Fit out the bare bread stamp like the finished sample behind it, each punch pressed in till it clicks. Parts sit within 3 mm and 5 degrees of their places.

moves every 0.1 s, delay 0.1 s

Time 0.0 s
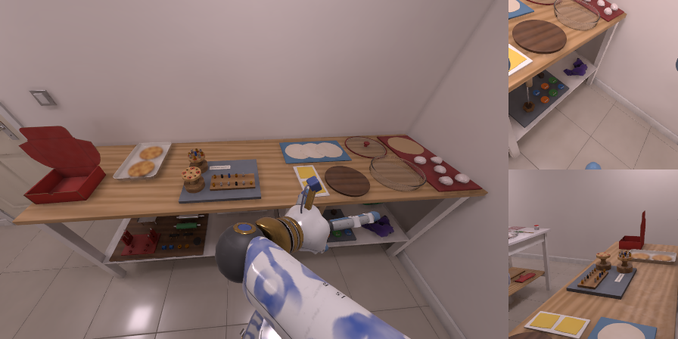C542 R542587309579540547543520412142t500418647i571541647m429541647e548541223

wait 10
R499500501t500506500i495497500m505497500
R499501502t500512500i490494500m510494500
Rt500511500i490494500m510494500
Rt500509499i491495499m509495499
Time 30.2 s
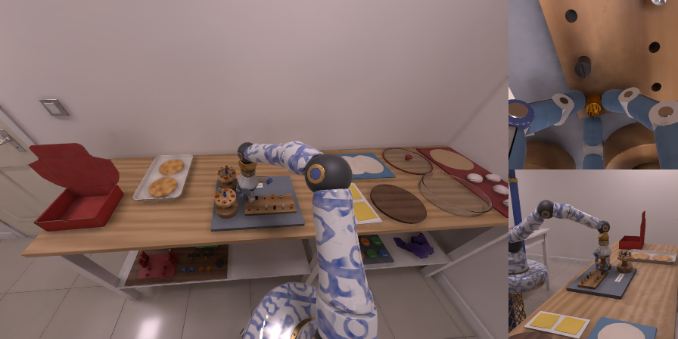C542 R491658383500600500436501423016t500484646i514508647m486508646e537567323

R500500500t500504500i496497500m504498500
Rt500504500i499500500m501500500
R500499500t500502499i496498498m504498498
R500493500t500505497i491495495m509495495
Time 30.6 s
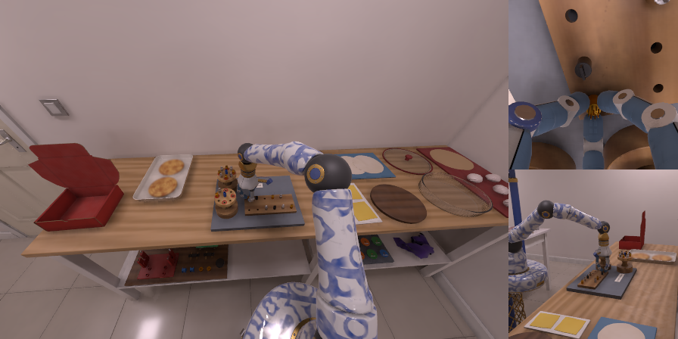C542 R491659383500600501436501423010t500488647i511506647m489507647e537567323

R500485499500501500500t500509495i486492491m514492492
R497480499500507500500t500509495i486492491m514492492
R493479499500514500500
R487477498500518500500i487493492m513493492
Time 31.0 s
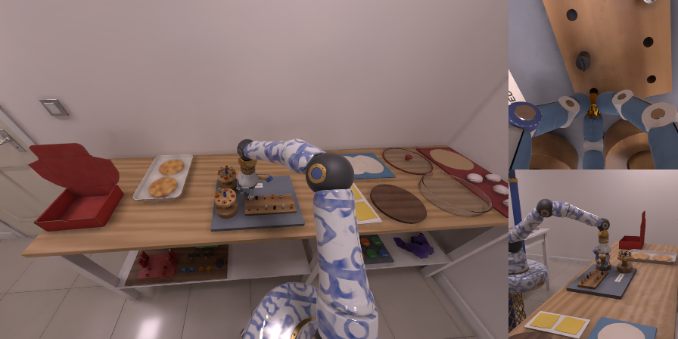C542 R491653383500600501433501426007t500488646i510505646m490506646e537565321

R484474497500519500500
R481474496500518500500
R479476497500518501500
R478477497500518501500
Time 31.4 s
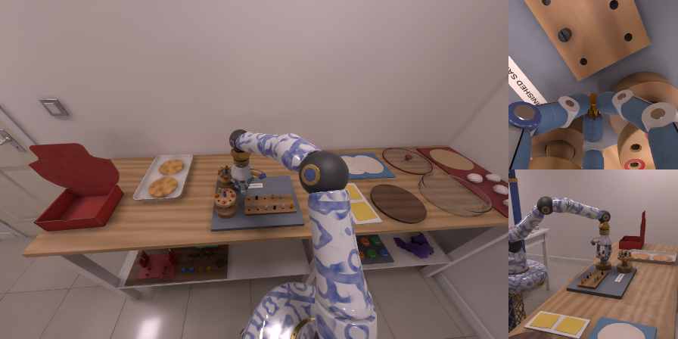C542 R484643382501600501416501446007t500488646i510505646m490506646e531562318

R478478497500518500500
R475481496499518500500
R474484496499518500500
R478491497500518500500
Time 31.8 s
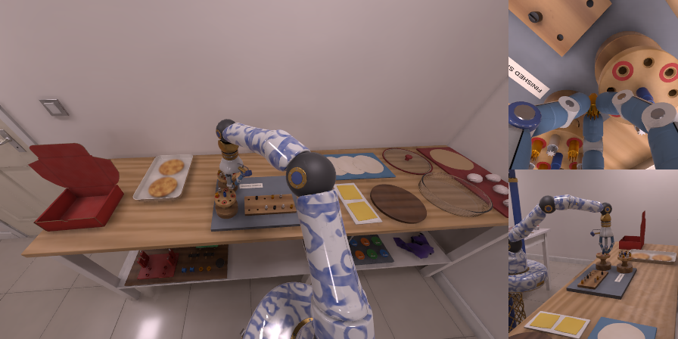C542 R474634381500600501404501471007t500488646i510505646m490506646e524562317

R484497497500516500500
R491500498500510501500
hold
hold
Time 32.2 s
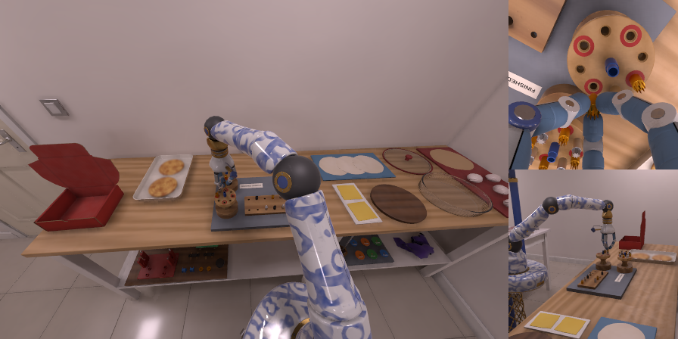C542 R467631380500600501400500493007t500488646i510505646m490506646e518564317

hold
R501506501t500512494i484492490m515491490
R501513500t500518489i476487482m524486482
R501514500t500521487i473485479m526485479
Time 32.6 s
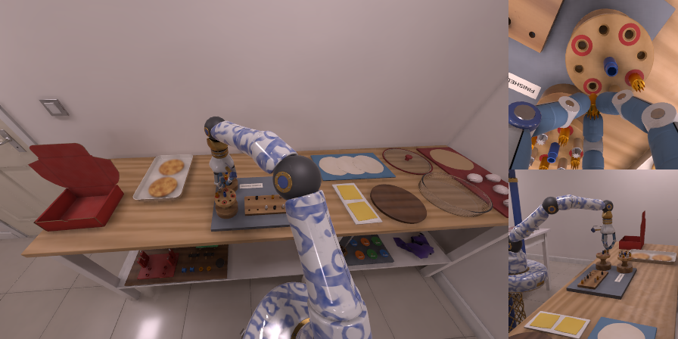C542 R467632380500600501400500494007t500488646i510505646m490506646e518564317

R501511500
R501510500
R500510500
R500510501
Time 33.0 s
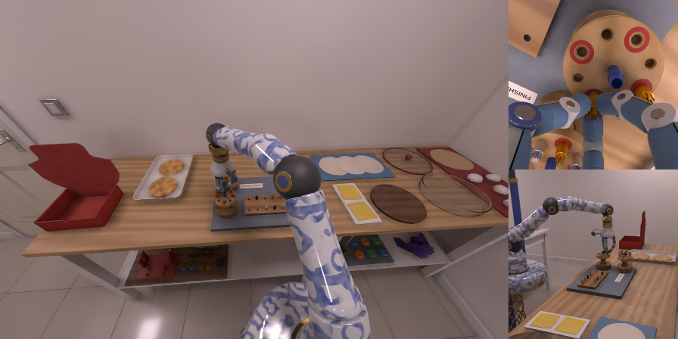C542 R467638380500600501400500493006t500489645i510505646m490505646e519564318

R500510501
R500513501
R499514501t500515491i480488486m520488486
R500515500t500505498i493496497m508496497
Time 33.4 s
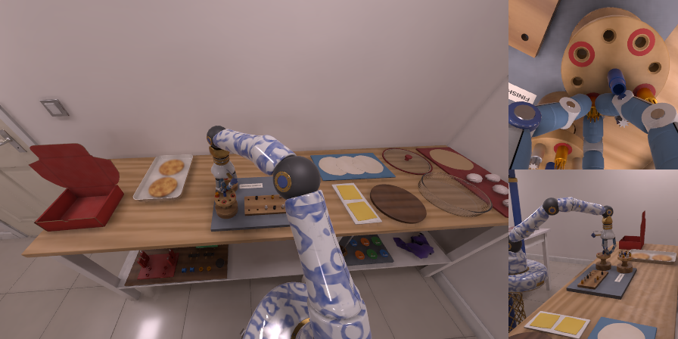C541 R467640381499600501400500493006t500490645i509505645m490506645e518565319

R500514500t500499501i501500501m500500501
R500506499t500499500i502501501m500501500
R500497498t500498500i503501501m500501500
R500495498t500497500i503501500m499501499
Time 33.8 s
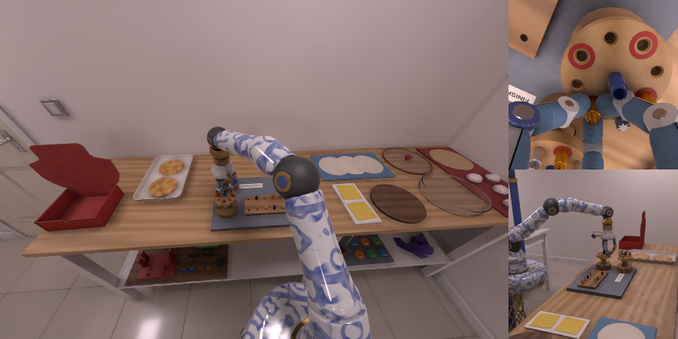C542 R467640380500600501400500494009t500488645i510506645m488507646e519565318

R500495499t500498500i502501500m499501499
R500496500t500498500
R500497500t500499500m499500500
Rt500499501i502501501m498501501
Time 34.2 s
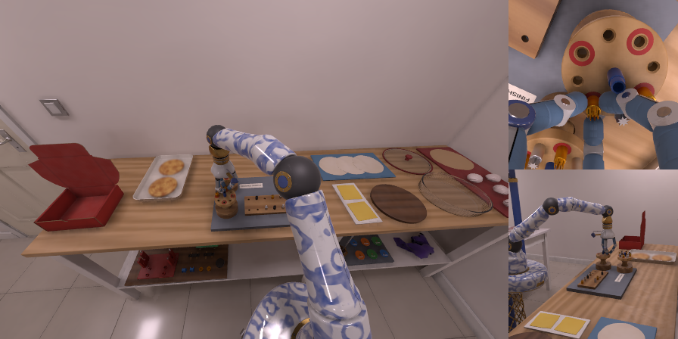C542 R467639380500600501400500493014t500485645i513507646m487508645e519565318

Rt500498501
Ri502501501m498501501
hold
R500498500t500499500i501501500
R500488500
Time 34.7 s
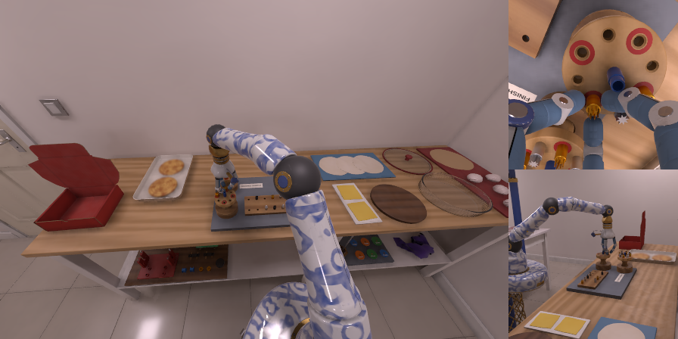C542 R467638380500600501400500493018t500483646i515508647m485509646e519564318

R502479499500502500500
R512484497500507500500
R524496495500513500500
R533505492500516500500
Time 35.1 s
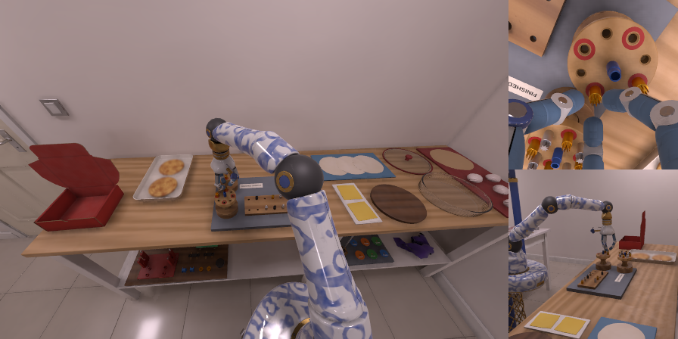C542 R469632379500600501400500498019t500482646i515509646m485509646e520562316

R539510491500517500500e525482487
R541514491500517500500
R541516491499516500500
R540517491499516500500
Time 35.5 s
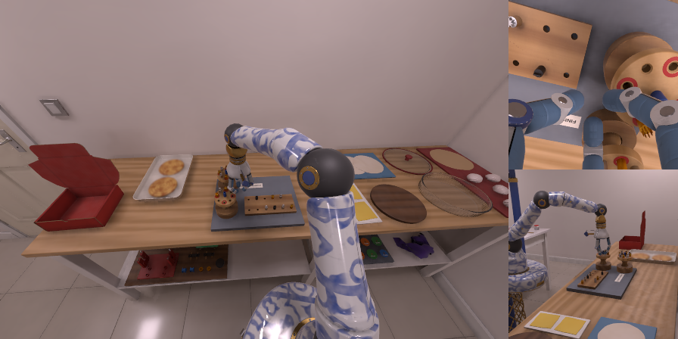C542 R485637376500600501403500523019t500482646i515509646m485509646e530554310

R540517491500517500500
R540518491500517500500
R538519491499516500500
R530518494499516500500
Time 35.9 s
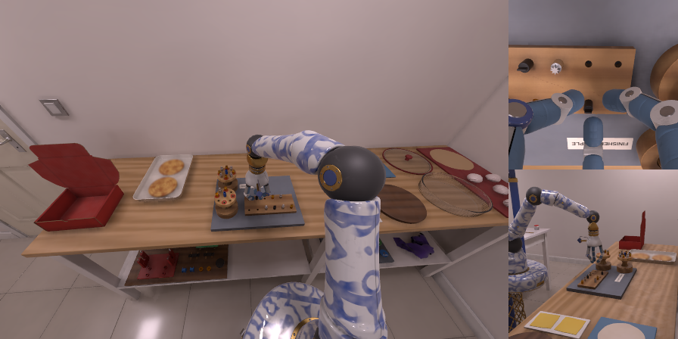C542 R502644372500600501411499546019t500482646i515509646m485509646e536549304

R519514496500515500500
R509508498500510499500
hold
R500500500500500500500
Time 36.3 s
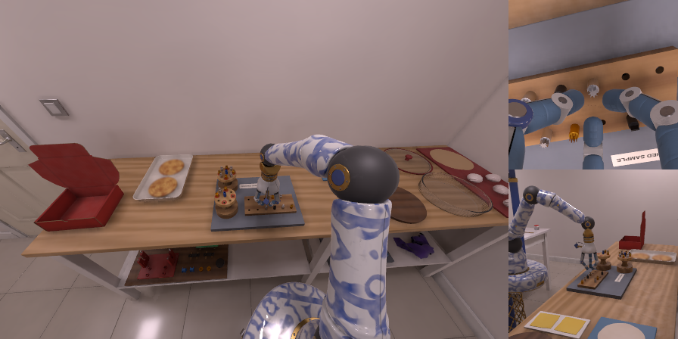C542 R512650370500600501423500564019t500482646i515509646m485509646e539549303

hold
hold
R500509500
R500517500
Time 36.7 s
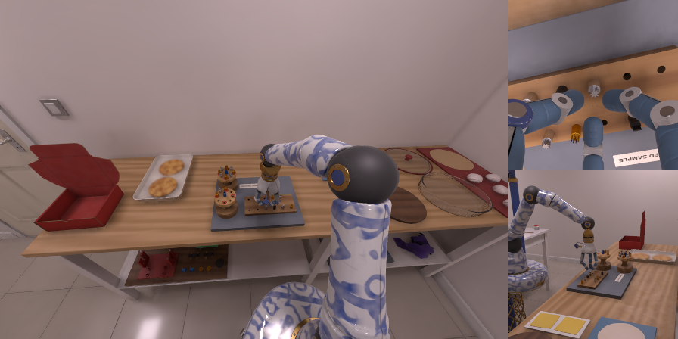C542 R511651370500600501423499564019t500482646i515509646m485509646e539549304

R500518500
R500515500t500502500i498499500m502499500
R500511500t500504500i496498500m503498500
R500506500m504498500
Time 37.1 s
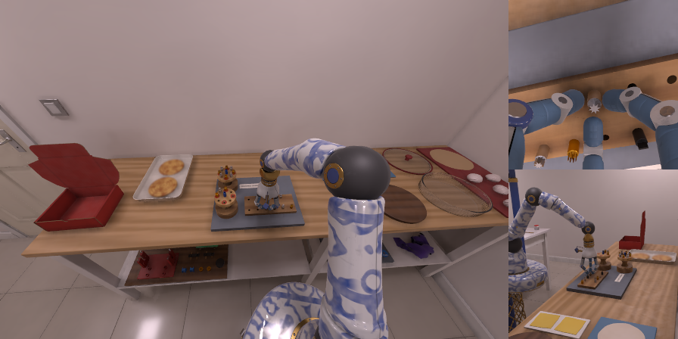C542 R511658370500600501423500563017t500483646i515509646m486508646e538551307

Rt500504500i496497500m504498500
Rt500504500i496497500m504498500
Rt500502500i500499500m504498500
R500499500t500502499i496498498m503498498
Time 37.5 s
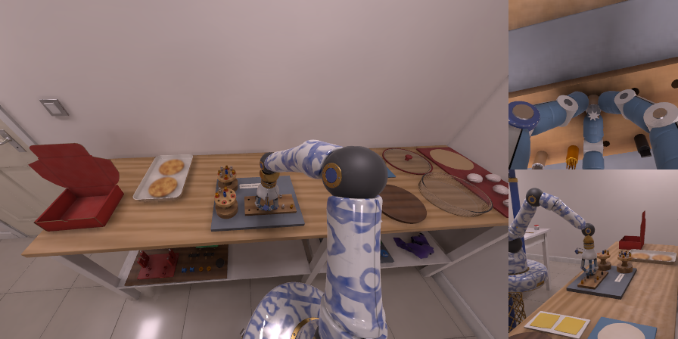C542 R511659370500600501423500563010t500487647i512507647m489507647e538551307

R500493500t500506497i491495495m508495495
R498485500t500507496i489494494m509495494
R490478501500501500500m508495495
R480474504
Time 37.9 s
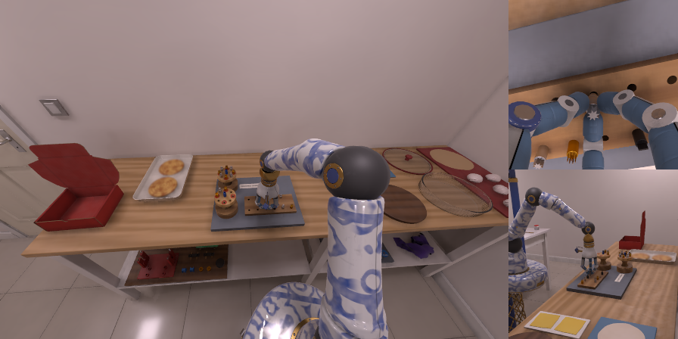C542 R511655370500600501423500564008t500488646i511506647m490506646e538550305

R469472506500501500500i491495495
R462471508500502500500
R458472508500502500500
R456474509500502500500t500508496i490494494m509495495
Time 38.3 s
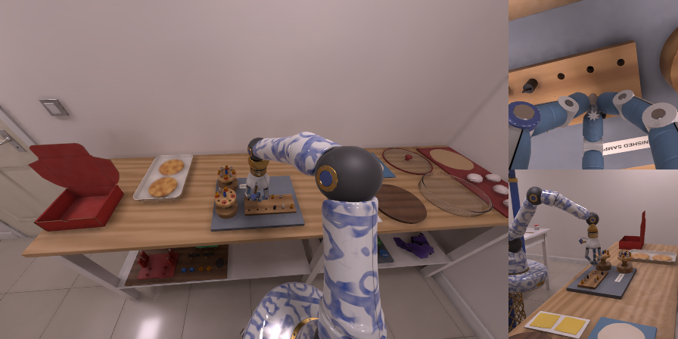C542 R497643373500600501424500565008t500488646i511506646m490505646e531551306

R456476509t500509496i488493493m511494494
R457478509500501501500t500510495i487492492m512494493
R464485507500502501500
R475492505500502500500
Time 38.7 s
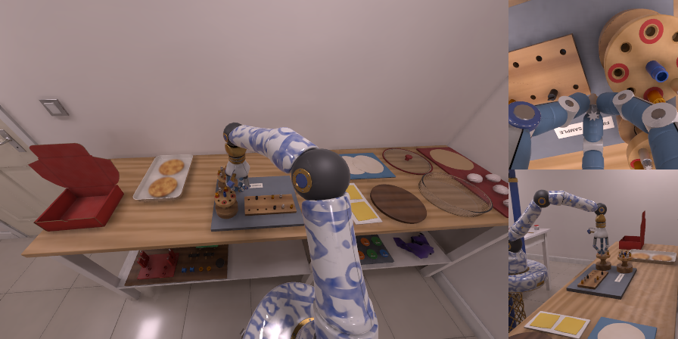C542 R480633376500600501426500567007t500488646i510506646m490506646e524555309

R487497503t500508496i489494493m510494494
Rt500506497i491495495m508496496
R500500500
hold
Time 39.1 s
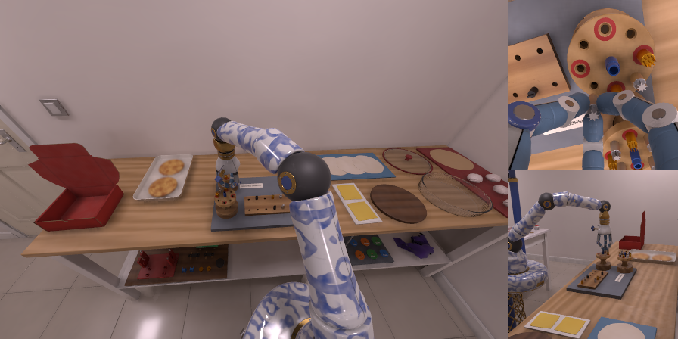C542 R473631378501600501427500568008t500488646i510506646m490506646e520558312

R500501500t500508496i489493494m510494494
R500507500t500513493i483490489m516491489
R500513500t500515492i481489487m518490488
R500514500m518490488
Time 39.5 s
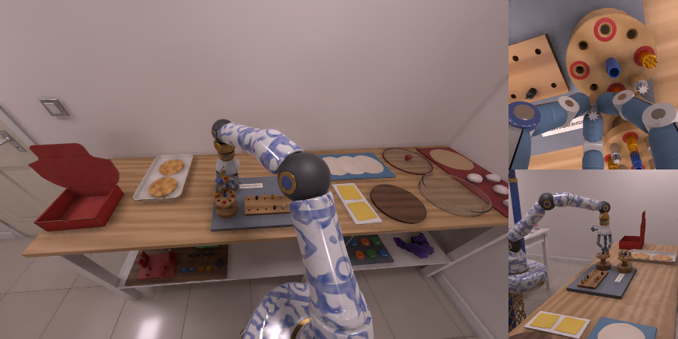C542 R473634378500600501427500568007t500488646i510506646m490505645e520558312

R500511500i481489487
R500510500
R500510500
R501510500
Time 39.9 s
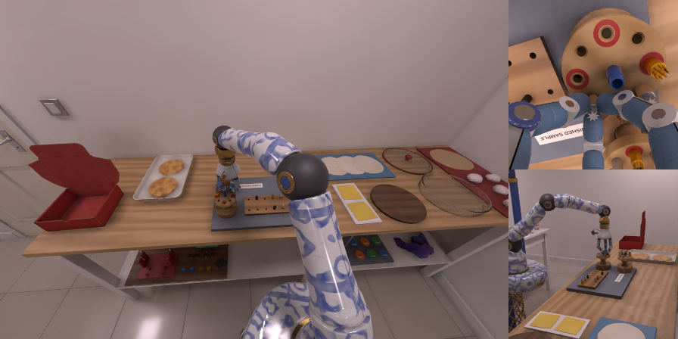C542 R473639378500600501427500568007t500488646i510506646m491505645e520559313

R501511500t500515491i480488486m519489487
R500513501t500517490i478486484m522487485
R500515502t500514492i481489488m518490488
R500515501t500505498i493496497m507496497
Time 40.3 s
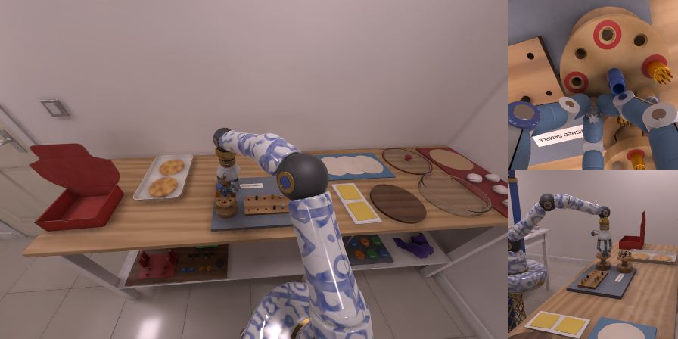C541 R473640378500600502427499568006t500489645i509506645m490505645e519560314

Rt500499501i501500501m500500501
R500506500t500498501i502501501m499501501
R500499499t500497501m499501500
R499497499t500497500i503501500m498501499
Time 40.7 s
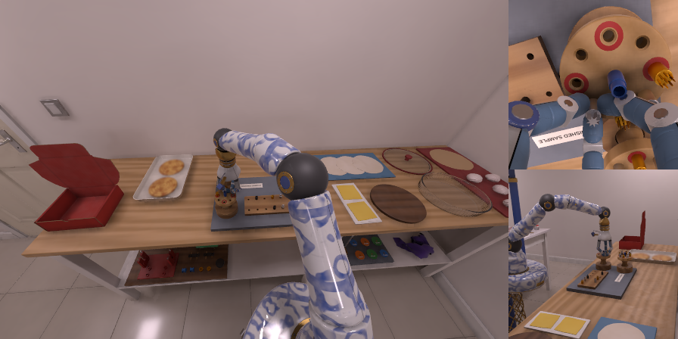C541 R473640378500600501427499568009t500488645i510507645m489506646e520560314

R500496499t500497500m499501499
R500496500i502501500
R500497500
R500498500
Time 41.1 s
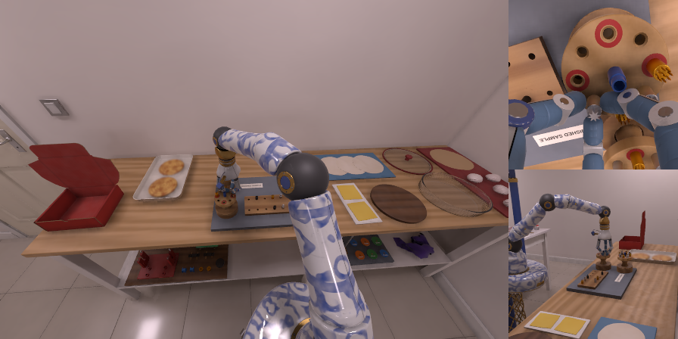C542 R473639378500600501427500568014t500484645i513508645m487507645e520559313

Rt500499501i501500501m498501501
Ri502501501
Rt500499501
R500498500t500499500m498501501
R500488499t500499500
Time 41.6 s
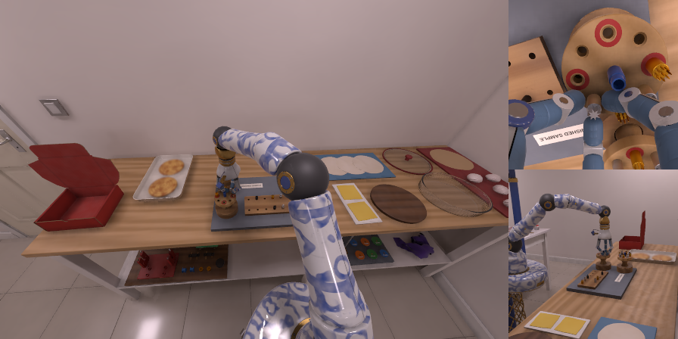C542 R473639378500600501427500568018t500483646i515509646m486508646e520559313

R502479499
R513482501
R525492504500499500500
R536502507500498500500
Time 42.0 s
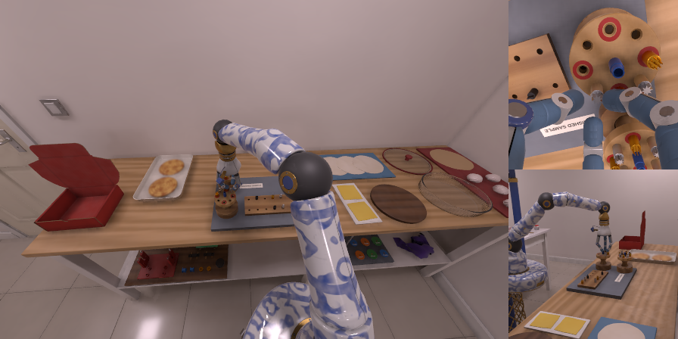C542 R475633378500600501427500568019t500482646i515509647m485509646e521557311

R542508507500498500500
R544512507500498500500
R544515507
R543517507500499500500
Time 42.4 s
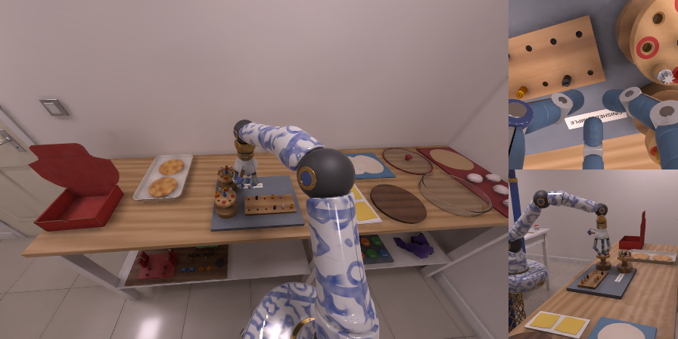C542 R492635381500600501425499566019t500482646i515509647m485509646e529554310

R542519507500498499500
R541521506500498499500
R538523506
R530521505500499500500
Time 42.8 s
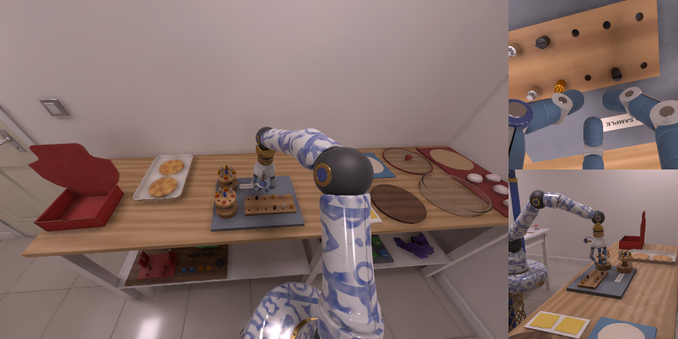C542 R510644383500600501423500564019t500482646i515509647m485509646e537554311

R520516503500498500500
R510508501
R503502500
hold
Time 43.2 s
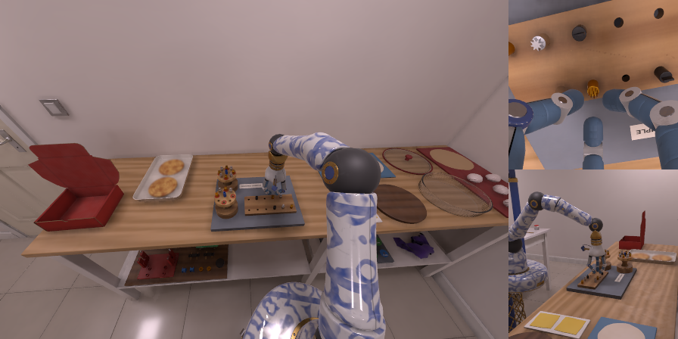C542 R520650385500600501422500562019t500482646i515509647m485509646e541556312

R500500500
R500501500
R500508501
R500515501
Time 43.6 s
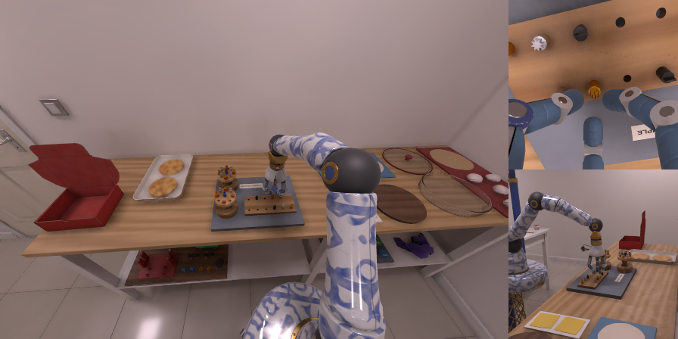C542 R520651385500600501422500563019t500482646i515509647m485509646e541556313

R500518501
R500516500t500502500i498498500m502499500
R500511500t500505500i496497500m504498500
R500505500
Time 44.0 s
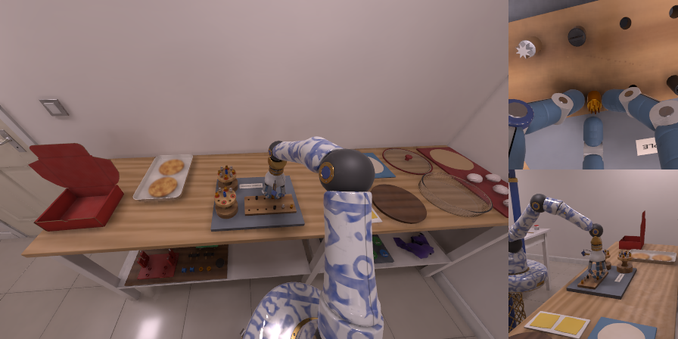C542 R520658385500600501422500563018t500483646i515508647m485508647e541558315

R500502500t500505500i495498500m504498500
Rt500505500i495498500m504497500
Rt500499500i500500499m504497500
R500498500t500502498i496497497m504498498
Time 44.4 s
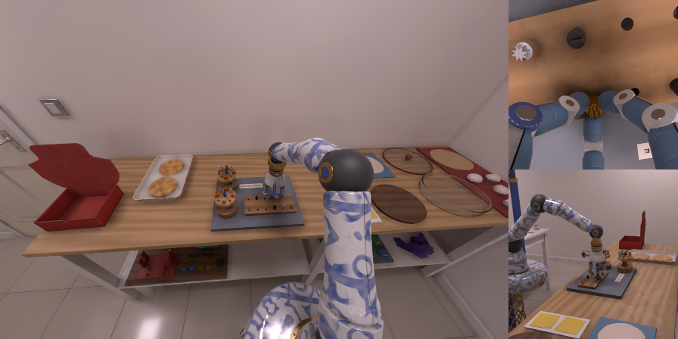C542 R520659385500600501422500563009t500488647i511507648m489506647e541559316

R500492500t500507496i490494494m508495494
R498485499500501500500t500509496i489494494m509495494
R491480496500508500500
R481478494500515500500
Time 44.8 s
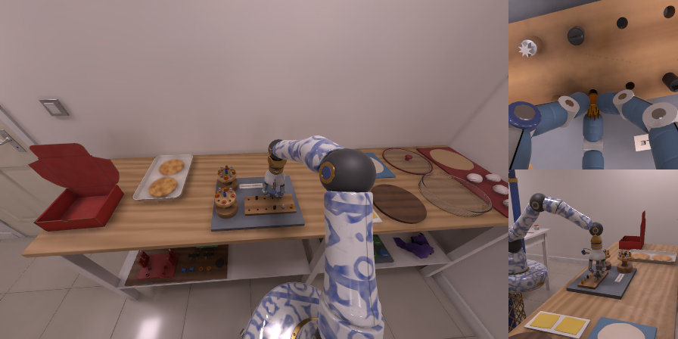C542 R519655385500600501423500564008t500488646i511506646m490506646e541558314

R471476491500519500500
R464476489500519500500m509495495
R461477488500519501500t500509496i488493494m511494494e485493491
R460478487499519501500t500510495i487492493m512493493
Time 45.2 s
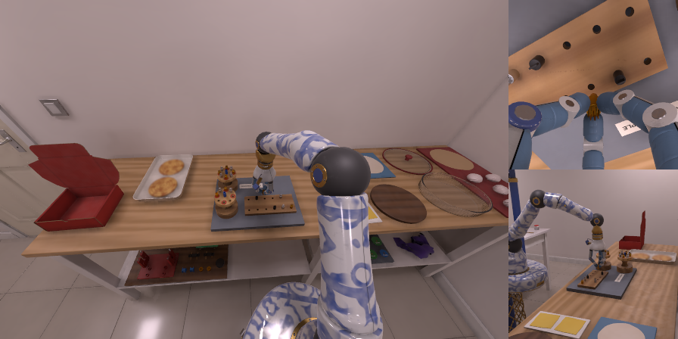C542 R504643380500600501447499585008t500488646i511506646m490506646e533553309

R461479487499519500500i487492492
R459480487500519500500t500510495
R459481487500519501500m513493492
R460483487500519501500
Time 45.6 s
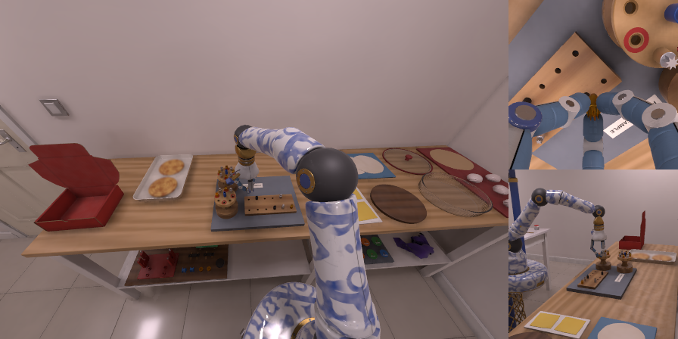C542 R489636376501600501469499595007t500488646i510506646m490506646e527552306

R467489490500519501500
R476495493499517500500
R488498496499511500500
Rt500509496i489493494m510494494
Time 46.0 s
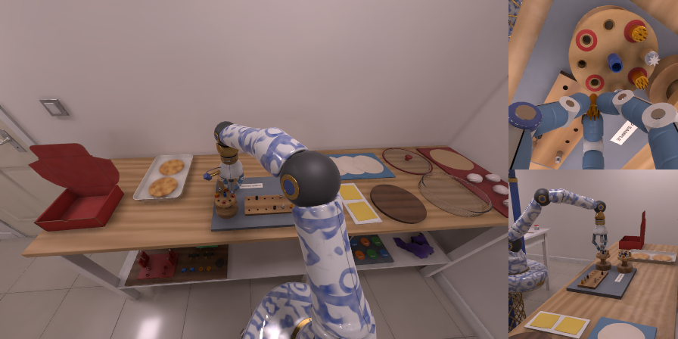C542 R476632372501600500495500600007t500488646i510506646m490506646e520552305

Rt500507496i491494495m508495495
hold
R500501500t500509496i489493494m511494494
R500507500t500514493i483489489m517490489
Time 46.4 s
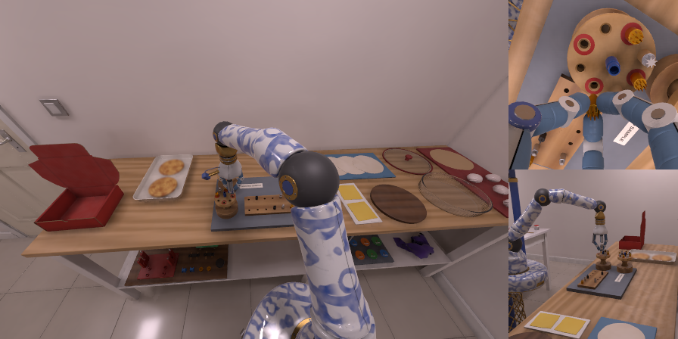C542 R476632371501600500497500600008t500488646i510506646m490506646e519552305

R500513500t500516491i481488486m519489487
R500513500500501501500i480488486
R500511500
R501510500501500500500i481488487
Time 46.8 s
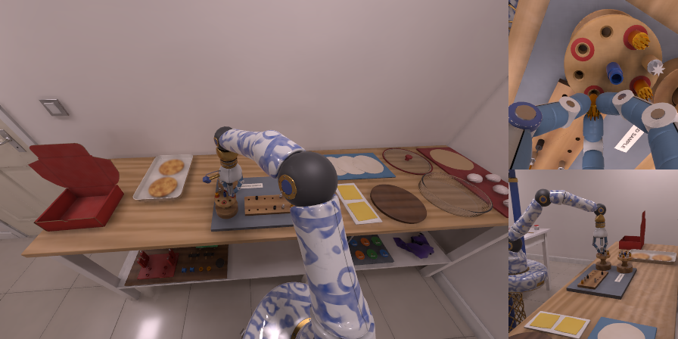C542 R476637371500600500498500600006t500489646i510506646m490506646e519553305

R501510501
R500510500
R500511500t500516491i480487486m520488486
R500513501t500518489i477486483m522487484
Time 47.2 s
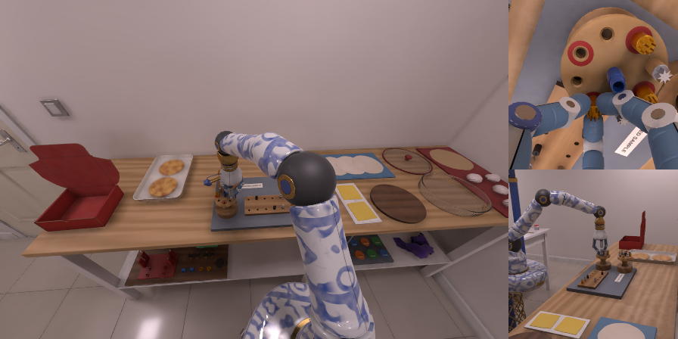C541 R476640372500600502497498600006t500489645i510506646m490506645e519554306

R500515501t500515492i481489487m519489488
R500516501t500505498i493496497m507496497
R500514501t500499501i501500501m500500501
R499506501t500498501i501500501m499500501
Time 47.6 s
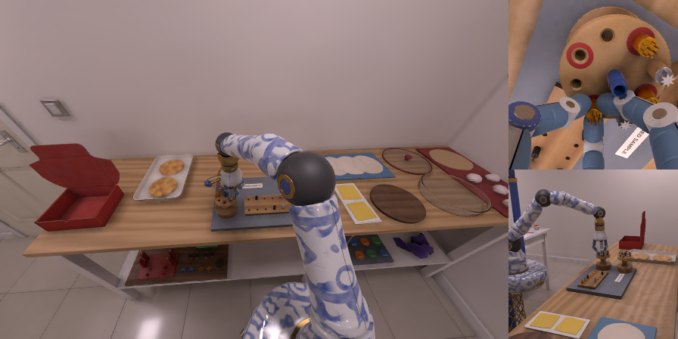C541 R476641372500600502497498600007t500489645i510506645m490506646e518554307

R499499500t500497501i502501501m499501500
R499497500t500497500i502501500m498501499
R500497500t500497500i503501500m498501499
R500496500i502501500
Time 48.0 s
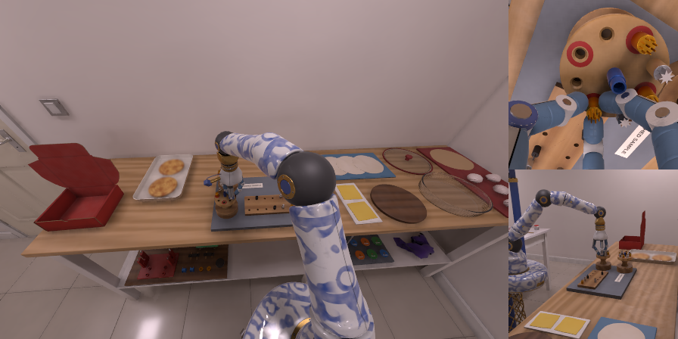C542 R476640372500600501497499600012t500486646i513507646m488507645e519554306

hold
Rt500499500i501501500m499501501
R500499500t500498500m498501501
Rt500498501i501501500
hold
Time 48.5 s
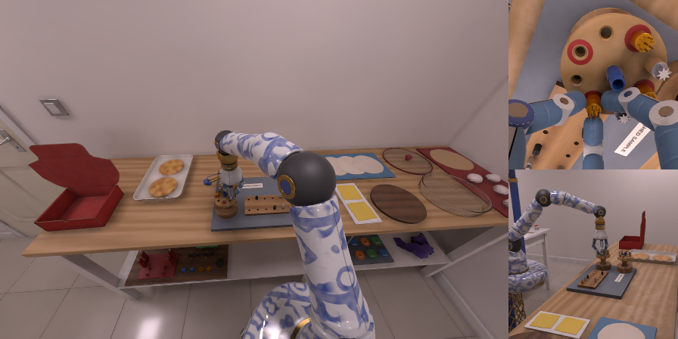C542 R476639372500600501497499600017t500484646i515508646m486508646e519554306

R500498500
R500489499
R502480499500499500500
R508483501500492500500
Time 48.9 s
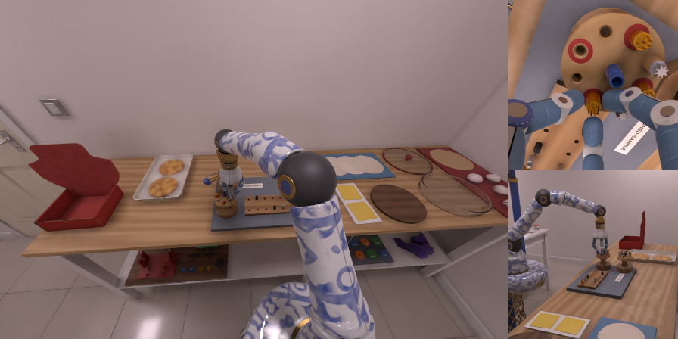C542 R476637372500600501497499600019t500482647i515509646m485508646e519553305

R516492505500485500500
R523500507499483500500
R527504507500482499500
R528506507500482499500
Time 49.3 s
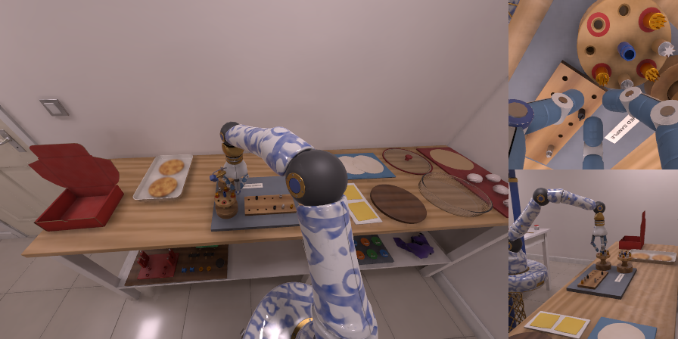C542 R482633373500600501480499598019t500482647i515509646m485508646e523552305

R528507507500482500500
R528508508500482500500
R528508507500482499500
R528508507500482499500
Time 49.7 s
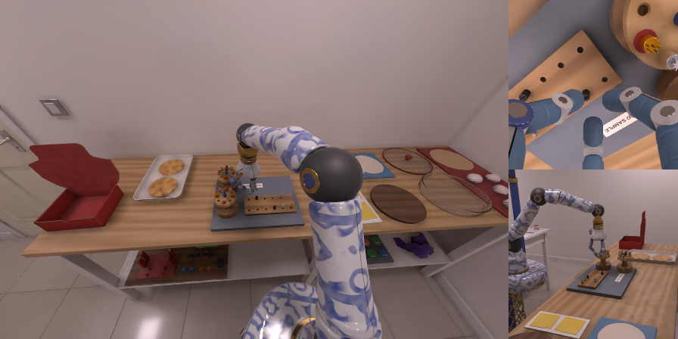C542 R495636377500600501451499587019t500482647i515509646m485508646e530551306

R527509507500481500500
R527510507500481500500
R528510508501482499500
R527509508501482499500
